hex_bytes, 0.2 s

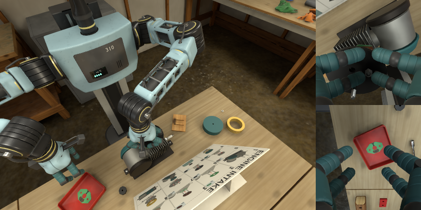R -310 507 150, 0 100 0, 54 0 -84, 41, tips 18 -29 131, 19 29 131, -19 28 131, -19 -29 131. L -79 541 238, 0 100 0, -100 0 -8, 7, tips 19 12 109, 19 -12 109, -19 -12 109, -19 12 109. Base. Camera 723, -5 79 61, 100 7 0

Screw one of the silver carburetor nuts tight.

800800800800800800A028008008008008008008008008008008008007FF8178078007FD86BFFF8007C97FD80083A7FD80083A8008007C6801800800800
